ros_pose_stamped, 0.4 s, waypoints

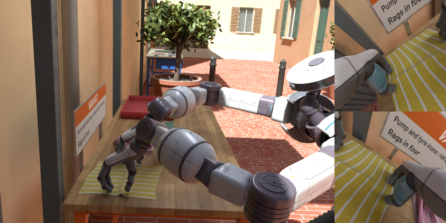R 885 -68 879, -1 0 -100, 100 -6 -1, 42, tips 21 27 153, 30 89 154, 6 89 154. L 906 182 879, 0 1 -100, -100 8 1, 42, tips 21 -27 153, 30 -89 155, 6 -89 154. Base. Camera 758 1289 1459, -1 -97 -26, -100 0 4
right_pose: {position: {x: 0.8850, y: -0.0678, z: 0.8791}, orientation: {x: -0.727, y: -0.687, z: 0.004, w: 0.003}}
right_gripper: {position: 0.0420}
right_thumb: {thumb_x: 0.0207, thumb_y: 0.0267, thumb_z: 0.1533}
right_index: {index_x: 0.0300, index_y: 0.0893, index_z: 0.1544}
right_middle: {middle_x: 0.0055, middle_y: 0.0890, middle_z: 0.1543}
left_pose: {position: {x: 0.9057, y: 0.1816, z: 0.8794}, orientation: {x: -0.679, y: 0.735, z: 0.004, w: 0.001}}
left_gripper: {position: 0.0417}
left_thumb: {thumb_x: 0.0213, thumb_y: -0.0269, thumb_z: 0.1533}
left_index: {index_x: 0.0297, index_y: -0.0889, index_z: 0.1547}
left_middle: {middle_x: 0.0058, middle_y: -0.0891, middle_z: 0.1542}
base: {forward: 0.0000, left: 0.0000, turn_left: 0.000}

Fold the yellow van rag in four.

right_pose: {position: {x: 0.8849, y: -0.0679, z: 0.8758}, orientation: {x: -0.727, y: -0.687, z: 0.003, w: 0.002}}
right_gripper: {position: 0.0424}
right_thumb: {thumb_x: 0.0209, thumb_y: 0.0264, thumb_z: 0.1533}
right_index: {index_x: 0.0300, index_y: 0.0894, index_z: 0.1543}
right_middle: {middle_x: 0.0056, middle_y: 0.0887, middle_z: 0.1543}
left_pose: {position: {x: 0.9055, y: 0.1815, z: 0.8762}, orientation: {x: -0.679, y: 0.735, z: 0.004, w: 0.001}}
left_gripper: {position: 0.0420}
left_thumb: {thumb_x: 0.0215, thumb_y: -0.0267, thumb_z: 0.1534}
left_index: {index_x: 0.0297, index_y: -0.0889, index_z: 0.1546}
left_middle: {middle_x: 0.0058, middle_y: -0.0889, middle_z: 0.1542}
base: {forward: -0.0002, left: -0.0002, turn_left: 0.000}
